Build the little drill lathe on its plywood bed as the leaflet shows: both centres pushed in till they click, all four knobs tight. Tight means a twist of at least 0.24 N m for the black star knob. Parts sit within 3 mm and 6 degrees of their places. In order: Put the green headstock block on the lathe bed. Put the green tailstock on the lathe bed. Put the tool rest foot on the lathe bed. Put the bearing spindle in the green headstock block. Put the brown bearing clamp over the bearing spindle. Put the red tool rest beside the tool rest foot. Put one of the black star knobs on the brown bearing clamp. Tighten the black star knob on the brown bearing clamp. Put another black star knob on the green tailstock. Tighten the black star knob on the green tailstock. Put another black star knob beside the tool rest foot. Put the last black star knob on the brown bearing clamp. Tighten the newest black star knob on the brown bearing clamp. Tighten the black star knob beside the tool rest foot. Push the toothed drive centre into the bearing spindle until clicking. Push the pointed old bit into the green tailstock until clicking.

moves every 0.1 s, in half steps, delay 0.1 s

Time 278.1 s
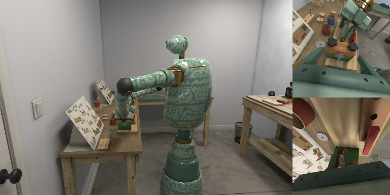C514 R458636608472582450594534504017e530580681 L461627587495557582600501506110e476547491

R501500488 L498528513
R502500489 L500526514
R501500491 L500528514
L501528513
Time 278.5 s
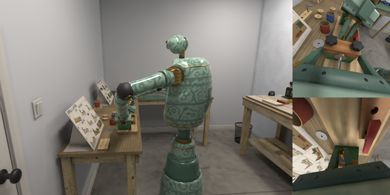C514 R459636606472582450594534504017e529580679 L461633591495557582600501505110e475553494

L501522510
hold
hold
hold
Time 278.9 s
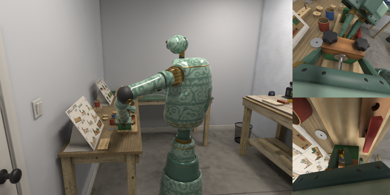C514 R459636605472582450594534504017e529580679 L460637592495557582600501505110e475556495

L501500498500500500460
L500500500500500500460
L500500500500500500460
L500500500500500500490
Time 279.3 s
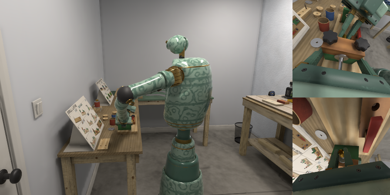C514 R459636605472582450594534504017e529580679 L460637592495557582600501505100e475557495

L500500500500500500490
L500500500500500500490
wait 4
R501500498 L502498501
R501500496 L502498504
R500500493 L501498506
R501500491 L502498508
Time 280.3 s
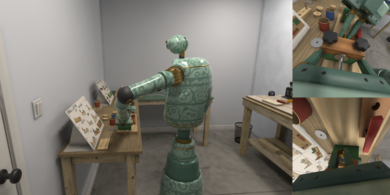C514 R459636605472582450594534504017e529580679 L460637592495558582600501506100e476557495

R501500488 L502498511
R500500486 L501498513
R500500483 L502498516
R499500480 L500498517
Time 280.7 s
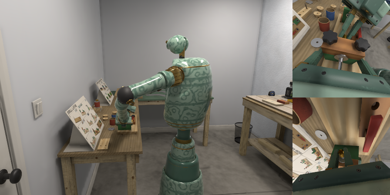C514 R459636605472582451594534504017e529580679 L460637592494558581600501506100e476557495

hold
hold
R499500487 L501498513
R499500494 L502498508
R499500502 L502498501
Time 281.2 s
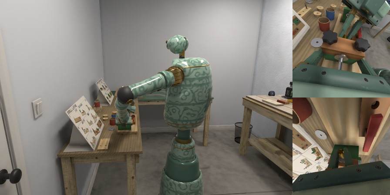C514 R459636605472582451594534504017e529580679 L460637592494558581600501506100e476557495

R500500507 L502498497
R499500509500500500500
hold
hold
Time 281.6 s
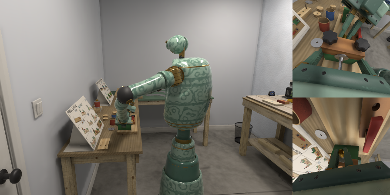C514 R459636605473582449594534504017e529580679 L460637592495557582600501505100e475557495

hold
R499498502
R500500500502502501512 L502498497500500500510
hold
R501500498500500500500
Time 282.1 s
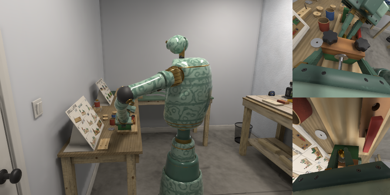C514 R459636605472582450594534504029e529580679 L460637592495557582600501505110e475556495

hold
hold
R500498500
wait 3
R509474516 L502472487
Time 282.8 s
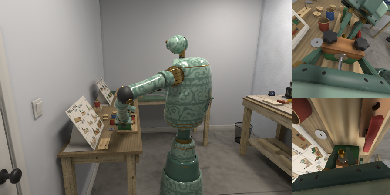C514 R459636605472582450594534504029e529580679 L460637592495557582600501505110e476556495

R518448534 L503442471e513456463
R525438548503498502500 L510428463500496500500e524450451
R531446557509494504500 L519428465501492498500e529450450
R534460568516488508500 L525432471501482498500
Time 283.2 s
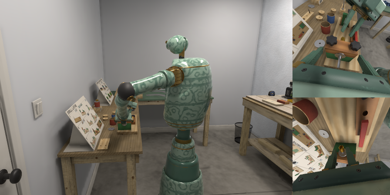C514 R462626612471582451593536505029e532574690 L462625586493557582600501507110e480546485

R534476578524482511500 L528442480500472500500
R535486581527480513500 L512460493500468500500
R535488581529480515500 L487476505500466500500
R533490583529480515500 L469488518500464500500e508550506
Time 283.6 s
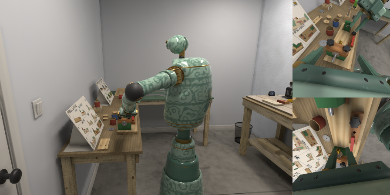C514 R469621629469587462588542523029e540568701 L465615583477557579596501527110e490552476

R532488584529480515500 L463492523502462501500e496548517
R533488583527480513500 L462494525502462501500e485544529
R535488581529480515500 L458494527502462501460
R533488583529480515500 L456498526500462500460
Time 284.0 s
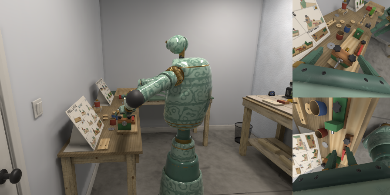C514 R476618646463590476578544544029e551563711 L457613587457557570585500553107e487561481

R532486582528482516500 L453500526499464502460
R532486582526482515500 L452500528499464502460
R533486580527480513500 L454500529500462500500
R531486579529480515500 L454500529500462500500
